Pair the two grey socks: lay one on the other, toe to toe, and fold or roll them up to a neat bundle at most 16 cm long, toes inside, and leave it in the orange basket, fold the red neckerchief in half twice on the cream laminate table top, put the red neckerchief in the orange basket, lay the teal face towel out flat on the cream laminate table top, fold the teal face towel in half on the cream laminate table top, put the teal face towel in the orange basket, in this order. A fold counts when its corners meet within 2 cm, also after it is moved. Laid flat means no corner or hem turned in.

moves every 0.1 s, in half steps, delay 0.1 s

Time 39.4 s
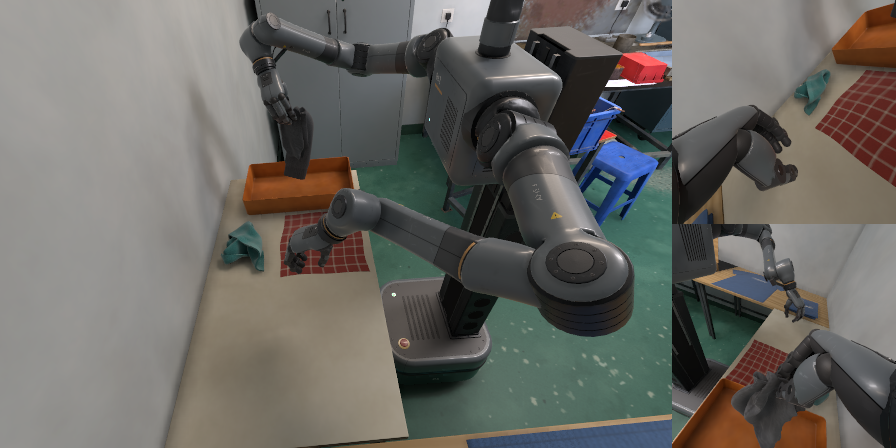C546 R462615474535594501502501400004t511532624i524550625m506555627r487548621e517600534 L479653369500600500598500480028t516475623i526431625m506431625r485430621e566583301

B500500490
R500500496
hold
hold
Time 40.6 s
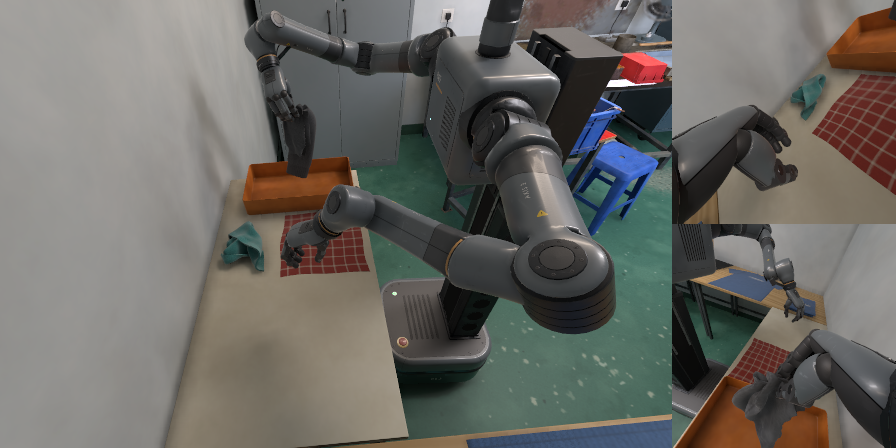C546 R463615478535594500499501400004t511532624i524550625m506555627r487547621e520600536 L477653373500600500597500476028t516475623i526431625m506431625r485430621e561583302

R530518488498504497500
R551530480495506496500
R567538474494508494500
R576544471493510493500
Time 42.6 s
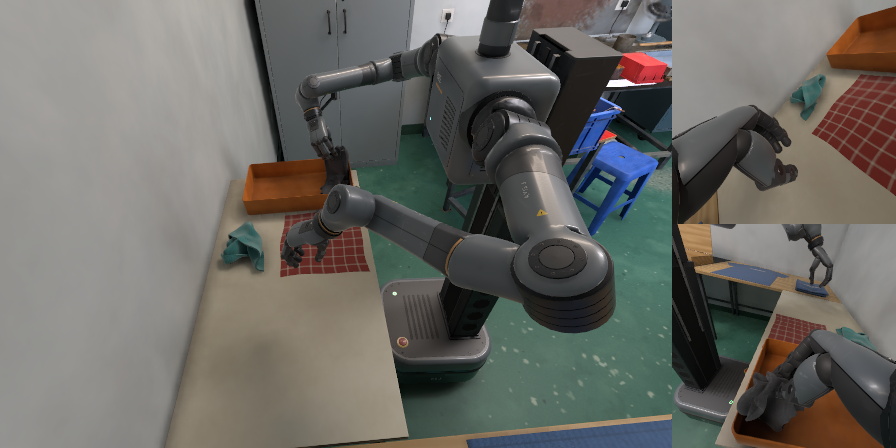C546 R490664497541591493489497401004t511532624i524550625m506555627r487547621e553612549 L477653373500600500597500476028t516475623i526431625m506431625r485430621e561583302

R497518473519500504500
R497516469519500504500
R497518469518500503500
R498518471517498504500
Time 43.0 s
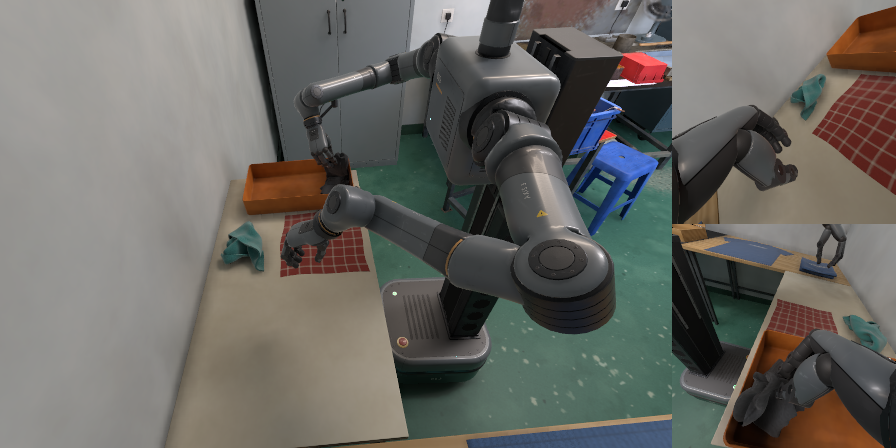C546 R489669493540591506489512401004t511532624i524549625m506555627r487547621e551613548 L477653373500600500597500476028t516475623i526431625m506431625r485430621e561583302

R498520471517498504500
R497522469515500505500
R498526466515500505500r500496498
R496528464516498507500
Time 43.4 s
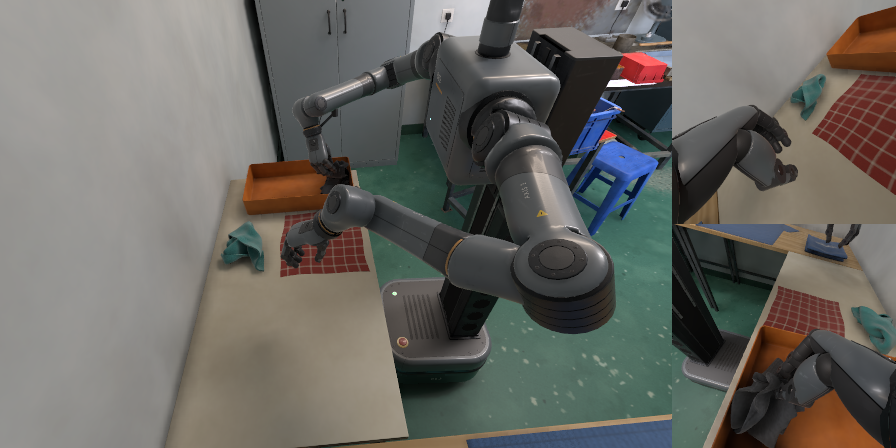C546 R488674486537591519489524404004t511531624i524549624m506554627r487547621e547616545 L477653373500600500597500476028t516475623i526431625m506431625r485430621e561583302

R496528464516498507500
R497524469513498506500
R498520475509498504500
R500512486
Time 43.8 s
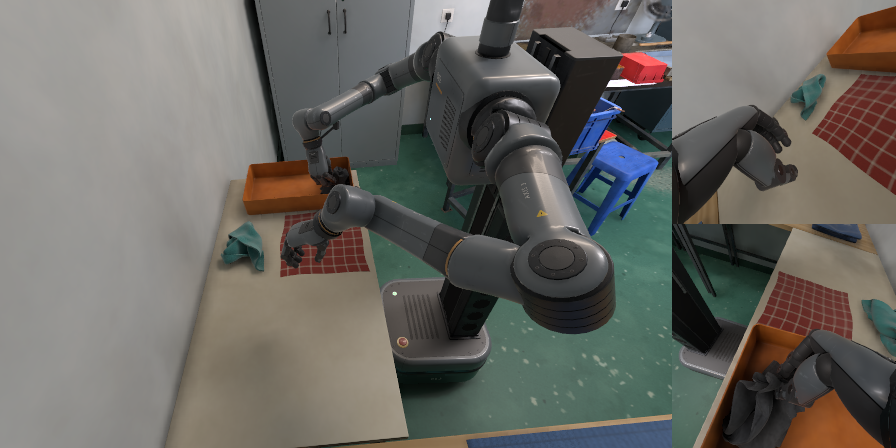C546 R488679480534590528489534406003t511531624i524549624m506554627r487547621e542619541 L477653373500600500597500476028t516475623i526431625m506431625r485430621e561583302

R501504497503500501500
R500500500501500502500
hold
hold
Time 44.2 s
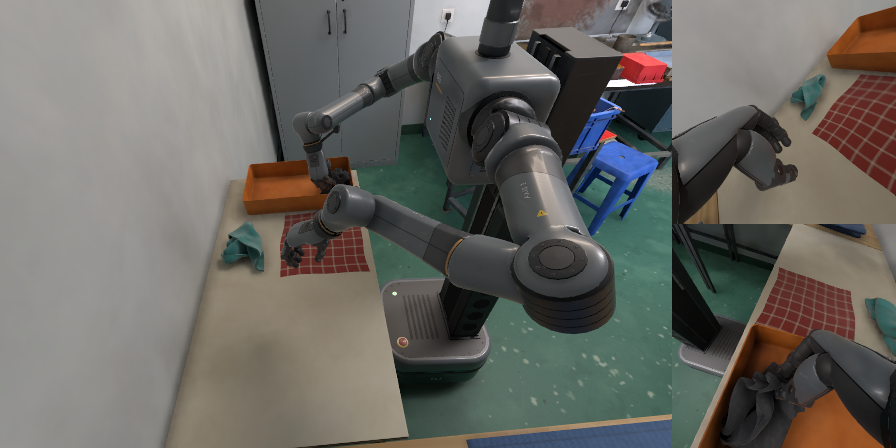C546 R488681478533589531490536407003t511531624i524549624m506554626r487547621e541620540 L477653373500600500597500476028t516475623i526431625m506431625r485430621e561583302

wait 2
Rt510540483i498481491m500485493r500497498 Lt501503500i500497500m500497499r500497500
Rt508525492i500495498m500497497r499508501 Lt501509500i501491500m500491499r499492500
Rt506497499i502519502m500515499r498523502 Lt500514500i501486500m500486500r499488500
Rt506479500i503535501m500526499r497532501 Lt500514500i501487500m500487500r499488500
Rt506473499m500531498r498526500 Lt500509500
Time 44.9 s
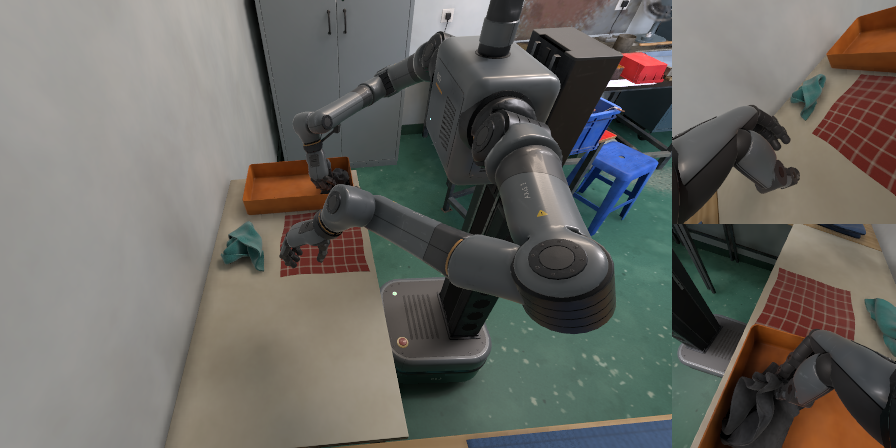C546 R488681478533589531490536407004t511531624i524549624m506555626r487551621e541620540 L477653373500600500597500476038t517480623i526426625m506425624r485425621e561583302

Ri502519497m500521498r499514499
Rt500491499i501509498m500509499r499509499 Lm500499500
Rm500501500
Rt499501500
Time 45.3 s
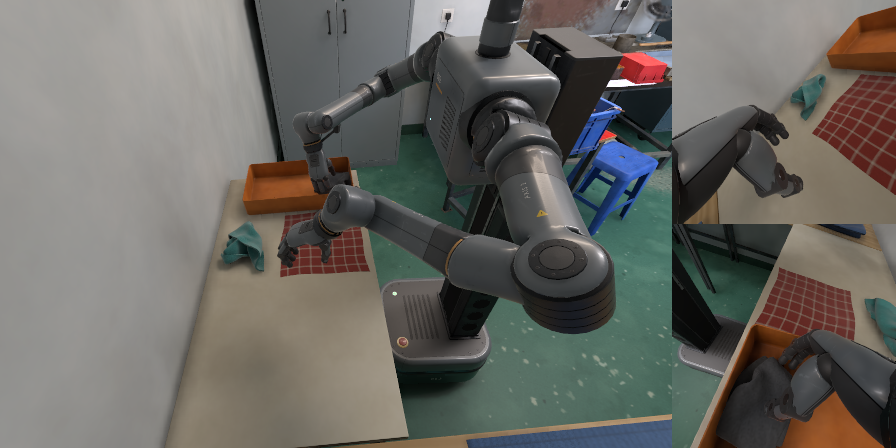C546 R488681478533589531490536407060t518507623i527583624m506586624r484581622e541620540 L477653373500600500597500476060t517492623i527415625m506415624r484415621e561583302

Rm500499500
Ri500500501
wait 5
R500496500
R497482499 L500502504
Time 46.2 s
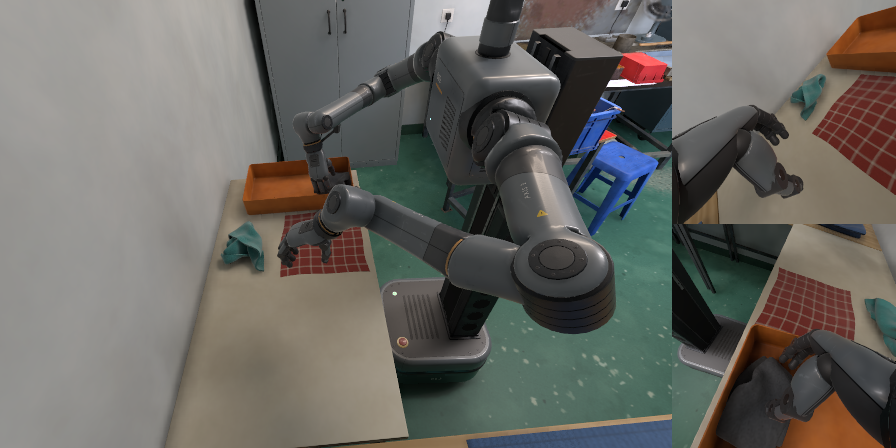C546 R488681478533589531490536407060t517508623i527585625m506585624r484585621e541620540 L477653373500600500597500476060t517492623i527415625m506415624r484415621e561583302

R495466496 L503502508500498500500
R493450493 L502504511
R493442493 L503504512500498500500
R492438495501506502500 L505506516500496500500
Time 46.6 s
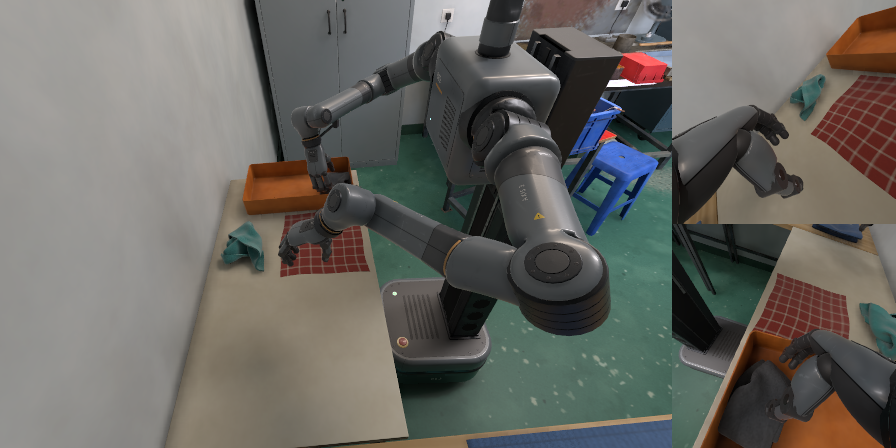C546 R487674477532589531489536407060t517508623i527585625m506585624r484585621e540619541 L477654374500600500597500477060t517492623i527415625m506415624r484415621e561585302

R496440498499512503500 L505506518
R502446503498520508500 L504506521500496500500
R506452506498526511500 L505508523500496500500
R507460503499532513500 L508508523500496500500
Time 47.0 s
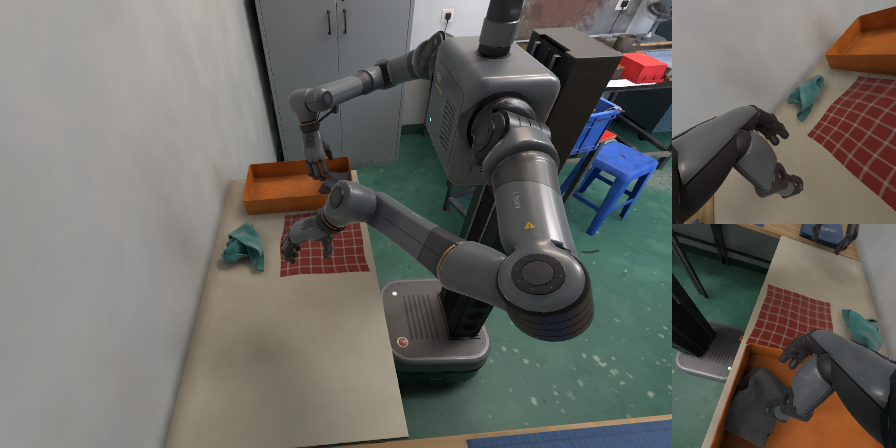C546 R486663476532590529483535408060t517508623i527585625m506585624r484585621e541614543 L478655377500600500598500479060t517492623i527415625m506415624r484415621e559590303

R506472494499534513500 L508508523500496500500
R502484485497534514500 L505508523500496500500
R497492476497534514500 L504508521500496500500
R495500470499534513500 L504508521500496500500
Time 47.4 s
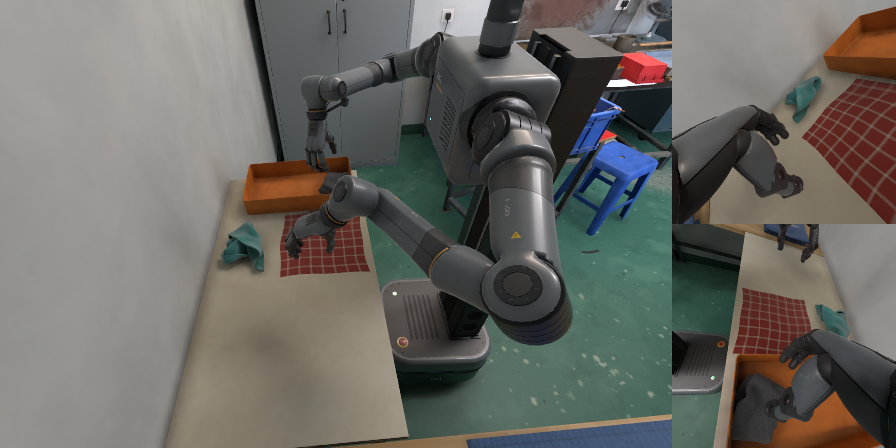C546 R487656476529594520459531414060t517508623i527585625m506585624r484585621e548612548 L479657382500600500598500482060t517492623i527415625m506415624r484415621e556597304

R495504465499534513500 L504508521500496500500
R493508462498534515500 L506508520500496500500
R490510459498534515500 L505506518500496500500
R492510458498534515500 L505506518
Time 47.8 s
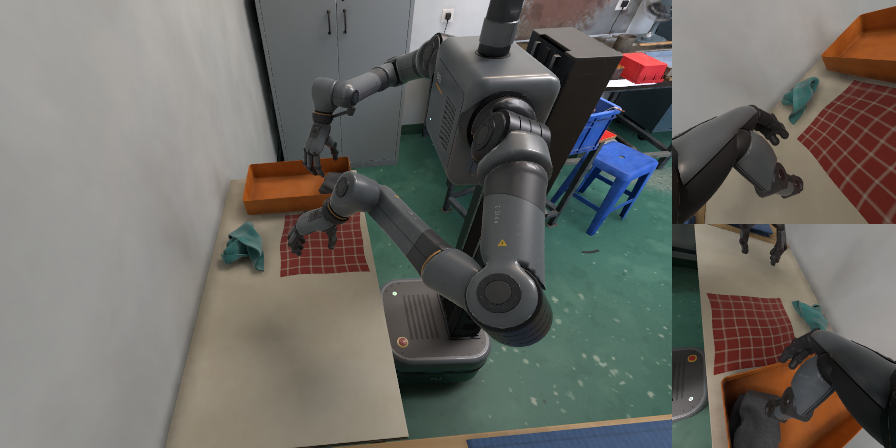C546 R485656468522597511433523430060t517508623i527585625m506585624r484585621e550615547 L480659387500600500599500485060t517492623i527415625m506415624r484415621e554603307

R492512458498534515500 L506508520500496500500
R491512456497534514500 L506508520
R491514456497534514500 L505508518500496500500
R492516458498534515500 L505514518499496498500
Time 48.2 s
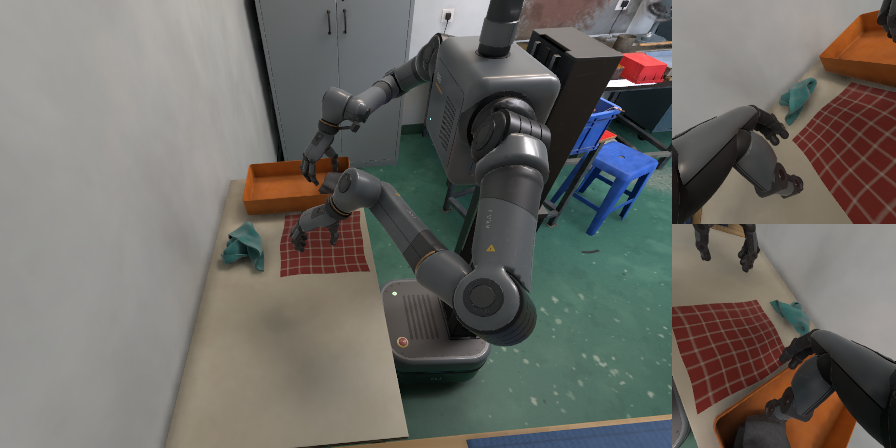C546 R483658459515599505417515446060t517508623i527585625m506585624r484585621e549624541 L481660391500600500599500488060t517492623i527415625m506415624r484415621e551608309

R492522458498534515500 L503518519
R492534460500532514500 L506528520500498500500
R492546465499528513500 L503542517501496502500
R497562476498518508500 L504560510e504528514
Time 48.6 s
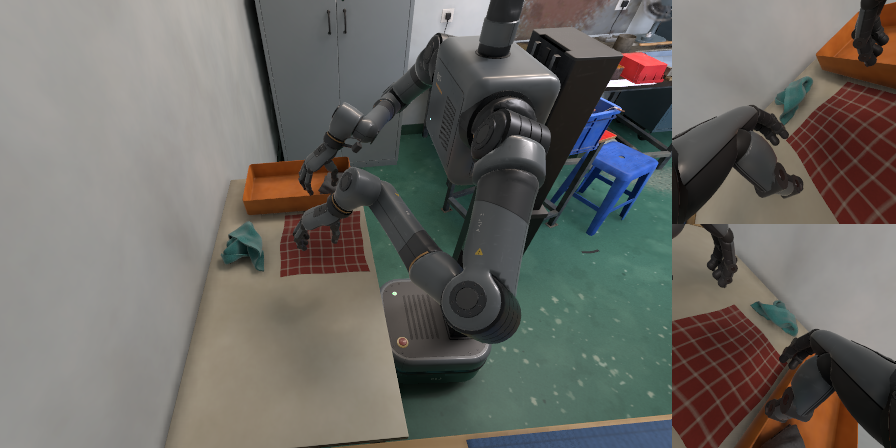C546 R481664449504600500404504472060t517508623i527585625m506585624r484585621e548634532 L482664396501600500600499490060t517492623i527415625m506415624r484415621e549614312

R500570488500508504500 L503570505
R500560496 L501560502
R500540500 L500540500
R500520500 L500520500
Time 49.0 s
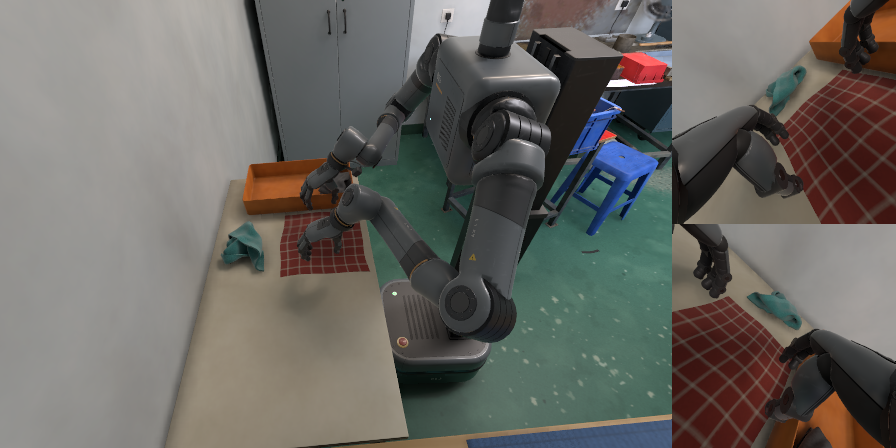C546 R480676445500600500402500481060t517508623i527585625m506585624r484585621e552639527 L483676397500600500600500492060t517492623i527415625m506415624r484415621e551620315

hold
hold
hold
R501514502 L503514501
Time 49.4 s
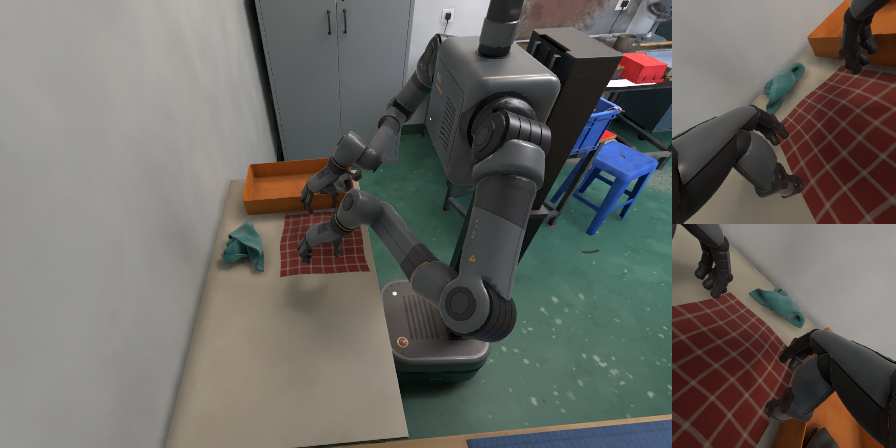C546 R480680445500600500402500480060t517508623i527585625m506585624r484585621e552639527 L483680397500600500600500492060t517492623i527415625m506415624r484415621e551621316

R502538503 L505536504
R504550502499502498500 L506548506
R504548502 L508546505499500498500
R503538501 L507538503
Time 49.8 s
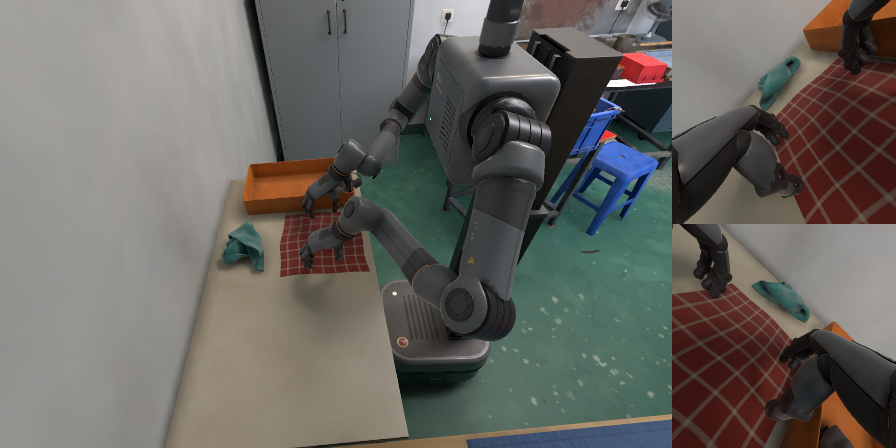C546 R481687446501600500402501481060t517508623i527585625m506585624r484585621e554640527 L484687398500600500600500492060t517492623i527415625m506415624r484415621e552624317

R503526501 L503528501
R502518499 L501518502
R502512499 L500510500
R500510500 L502510499
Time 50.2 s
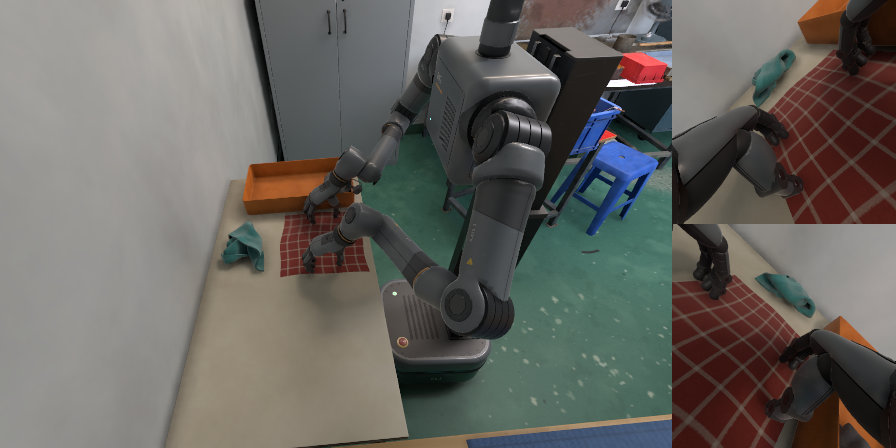C546 R481692446500600500402500481060t517508623i527585625m506585624r484585621e556641526 L484692398500600500600500492060t517492623i527415625m506415624r484415621e553626319

R500508500 L500508500
hold
Rm500500501 Lm500500501
hold
Ri500500499 Lm500499501
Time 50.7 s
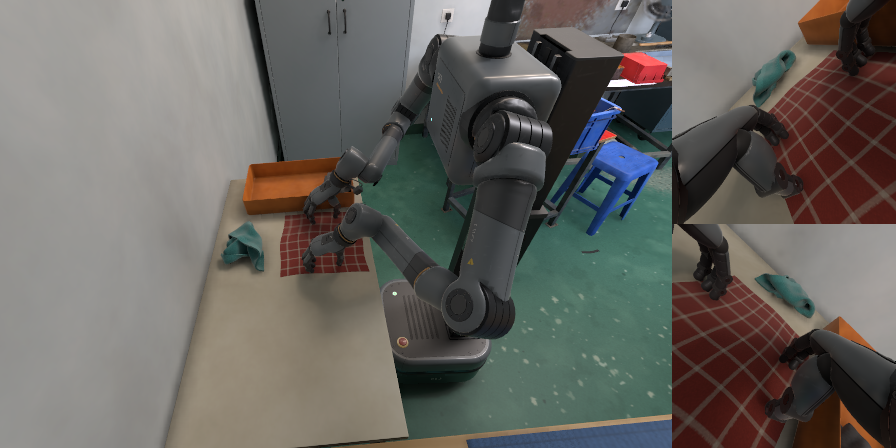C546 R481692446499600500402499481060t517508623i527585625m506585624r484585621e556642526 L484692398500600500600500492060t517492623i527415624m506415624r484415621e554627319

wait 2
Rm500501501 L502508499499500498500
R501508502499500498500i500500501
L502506499
hold
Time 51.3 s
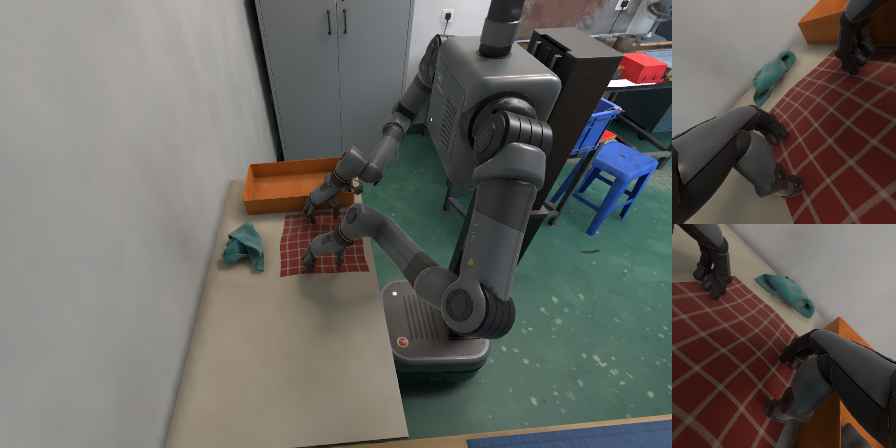C546 R481692446499600499402499481060t517508623i527585624m506585624r484585621e557642526 L484692398499600500600501492060t517492623i527415625m506415624r484415621e554627319

Li500499501m500499501
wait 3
Rt500500501 L499508498502500499500
Li500500499
R500506500m500501501
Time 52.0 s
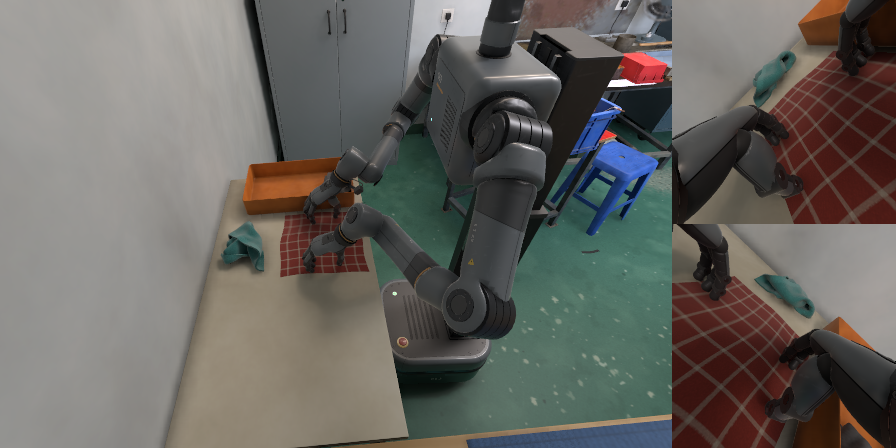C546 R481692446499600499402499481060t517508623i527585625m506585625r484585621e557642526 L484692399499600500600501492060t517492623i527415625m506415625r484415621e554627319

Lm500498500
R500508500500500500500
Rt500501500i500499500m500499500r500495500
Rt501506500i500496500m500498500 L501506497
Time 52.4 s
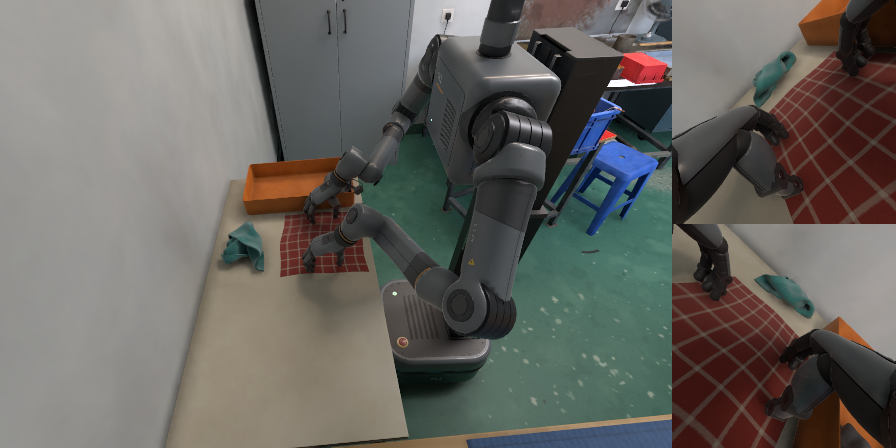C546 R481692446499600499402499481060t516509624i527585625m506585625r484585621e557642526 L484692399499600500600501492061t517492623i527415625m506415624r484415621e554627319

Rt501511499i500494499m500496499
Rt501509499r500497500
Ri500496499m500496499r500496500
Ri500497500m500496500r501494499 Lt500499500i500501500
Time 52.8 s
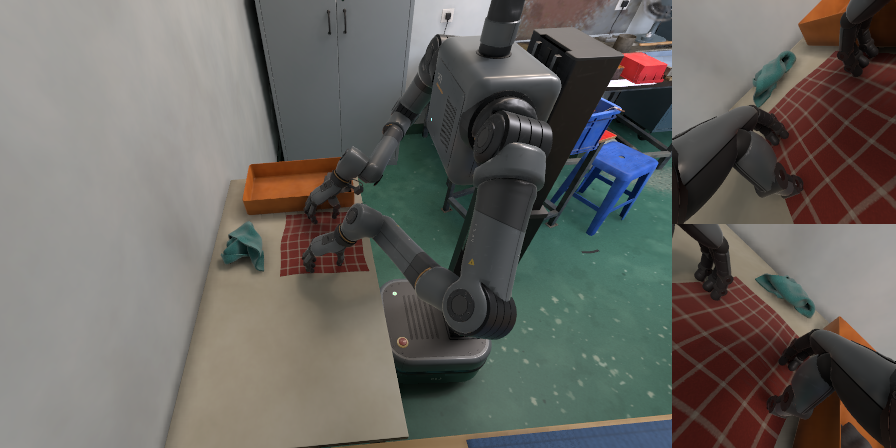C546 R481692446499600499402499481050t517514624i527580624m506582624r484580621e557642526 L484692399499600500600501492060t517492623i527415625m506414624r484415621e554627319

Rt501513499i499492500m500493500 Lt500494500i499505500m500505500r500505500
Rt502526495i499486498m500490499r500496500
R498506501t503533491i499482497m500488498r500496500 L500508500i499505500
Rt503528491i499483496m500488498r501494500 Lt500495500i500505500m500505500r500505500
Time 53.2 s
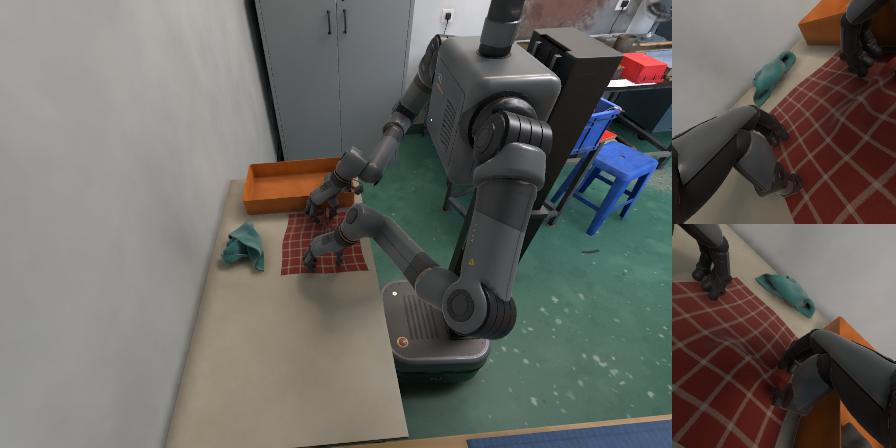C546 R481693446499600499402499481023t518531621i526569623m506573623r485574621e557642526 L484692399499600500600501492054t517489623i527419625m506418624r484419621e554627319

Rt502518493i499486496m500489498r501492500 Li500505500m500505500r500505500
R498504501i499490497m500491499r501491500 L501506497t501495500i500505500r500505500
Rt501510496i499489497m500492499r501492500 Lt501495500i500505500m500505500r501506500
R500506500t501511496i499487497m500492499r501494500 Li500505500m500504500r501506500
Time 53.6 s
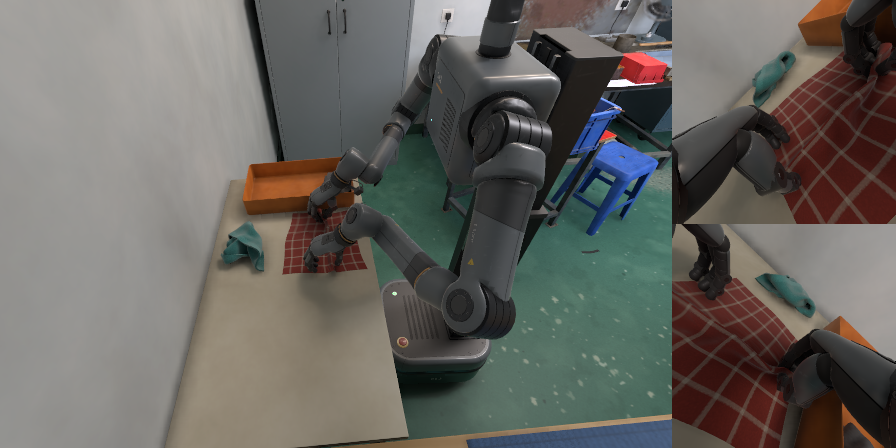C546 R481693446499600499402499481000t519547617i525560622m506562622r486565621e557642526 L484692399499600500600501492046t516486623i526424625m506423624r485425621e554627319

Rt501513495i499486496m500492498r500495500 L501508497t500495500i500505500m500504500r501506500
Rt502514494i499486495m500492498r500496500 Li500505500m500504500r501506500
Rt502516493i499484495m500492498r500496500 Lt500495500i500505500m500504500r501506500
R498508501i499484494m500491497r500497500 Lt500495500i500505500m500504500r501506500
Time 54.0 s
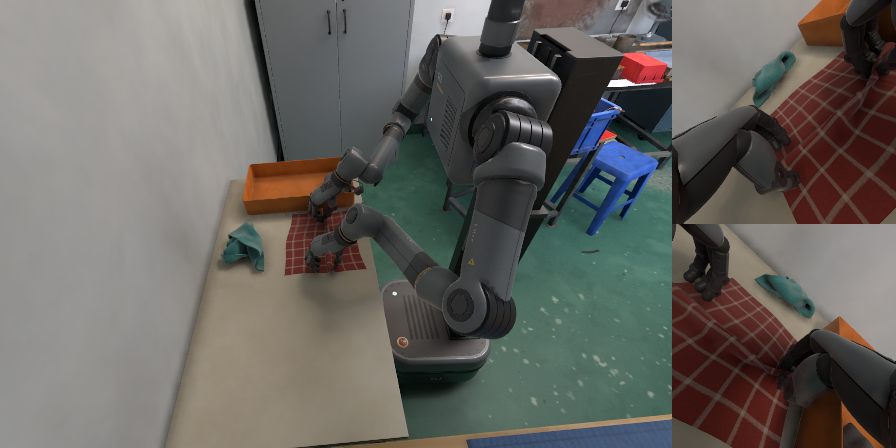C546 R481693446498600499402498481000t518546618i525559623m506559623r486558621e557642526 L484692399499600501600501492038t516483623i526429625m506428624r486432621e554627319

Rt502517492i499483494r500497500 Lt501495500i500505500m500504500r501506499
Rt502518491i499483493m500491496 Lt501494500i500505500m500504500r501506499
Rr500498500 L500506496i500505500m500504500r501506500
R501506502t503519491m500491496 Lt500494500i500505500m500504500
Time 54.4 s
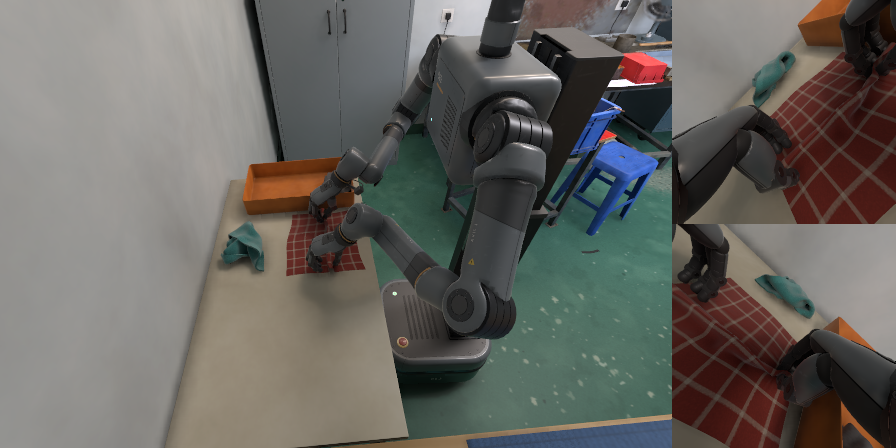C546 R481693446498600499402498481000t518545619i525559624m506558624r487555621e557642526 L484692399499600501600501492031t516481624i525434625m506432624r486439621e554627319

Ri499483493 Lt500494500i500505500m500504500r500505500
R498508501i499482493r500499500 L501508497t500494500i499505500m500504500r501506500
Rm500490497 Lt500493500i499506500m500504500
Rm500490496r500499500 Lt500493500i499506500m500504500r500505500
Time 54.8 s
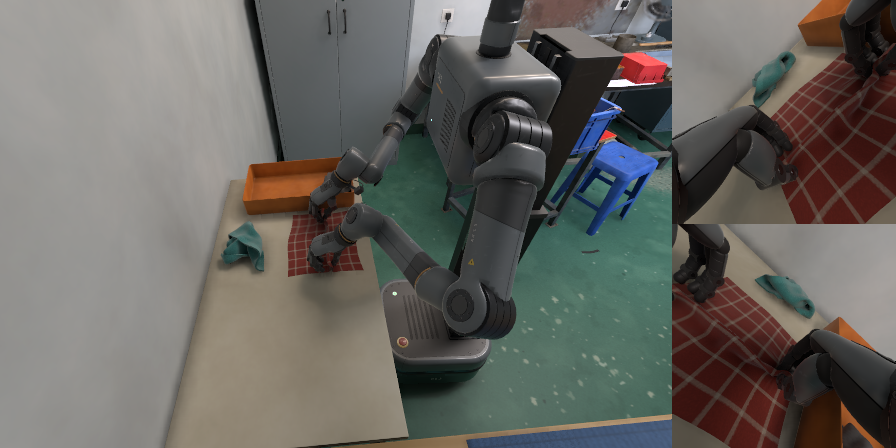C546 R481692445499600499402498481000t518546619i525559624m506558624r487554621e557642526 L484692399499600501600501491020t516475624i525439625m506438624r487446621e554627319

R499508503t503520490i498481492r500499500 Lt501493500i499506500m500504501r501506500
Rm500490496r500499500 L500508496t501493499i499507499m500505500
R499506503 L500508496t501493499i499507499m500505500
Lt500493500i499507499m500506500
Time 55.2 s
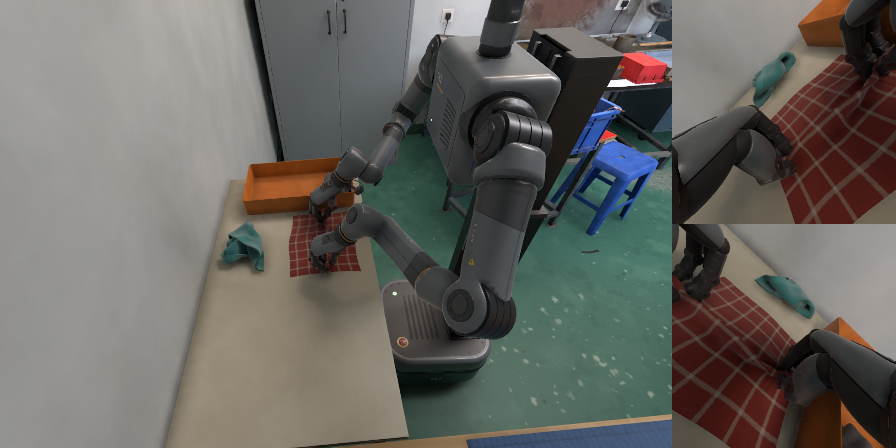C546 R481692445499600499402498481000t518545619i525558624m506558624r487553621e557642526 L484692399499600501600501491007t517468624i524446625m506443625r487452621e554627319

R499508503r500499500 Li499506499m500505500
Rt503521490 L502508496497500499500t500495500m500505500
Lt500493500m500506500
L500508496t501490497i499506498m500503498
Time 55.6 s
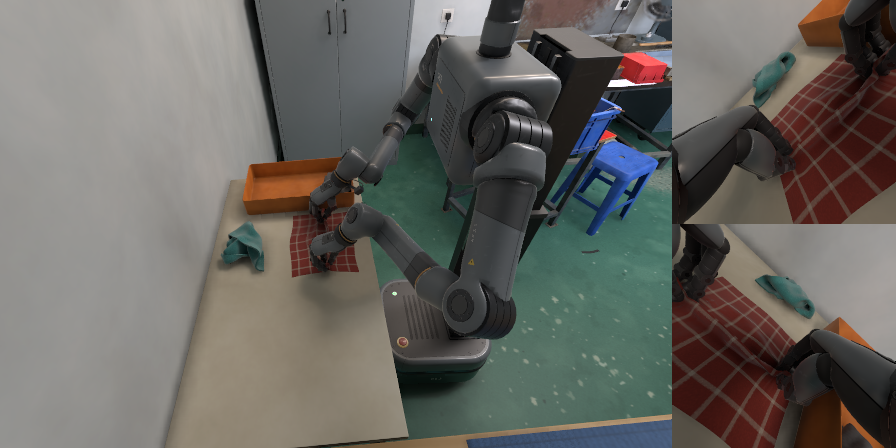C546 R481692445499600499402498481000t518546619i525559624m506557624r487552621e557642526 L484692399499600500600501491000t517464624i524449625m506448625r487453621e554627319

Rt503521489i498480492m500489495 L500508496t502476491i499514494m500507496
Rr500499500 Lt504464483i498522490m500510494
Lt505462481i498524488m500511494
R498506501
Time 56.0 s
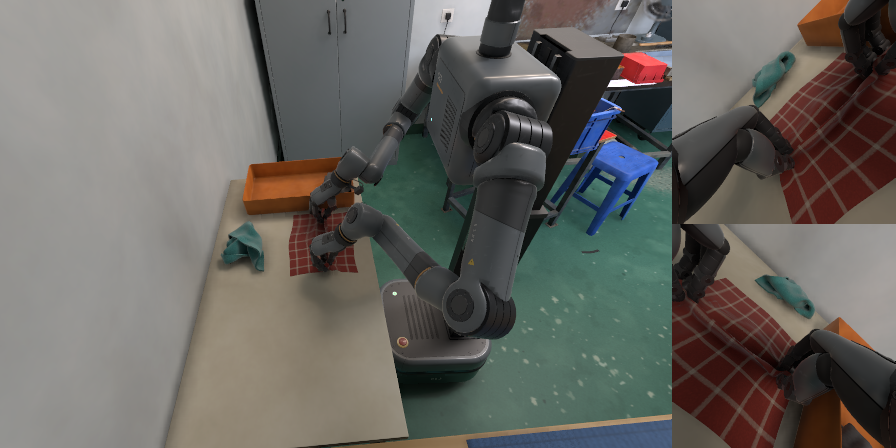C546 R481692445498600499402498481000t518546620i525558625m506557624r487552621e557642526 L484692399499600500600501491000t516462624i524449625m506450625r487453621e554627319

Ri498480491
R500508500 L499506498t506465482
Rt503522489
L499508498
hold
Ri498479491m500489495r500499500
hold
R500508500 L500506500
hold
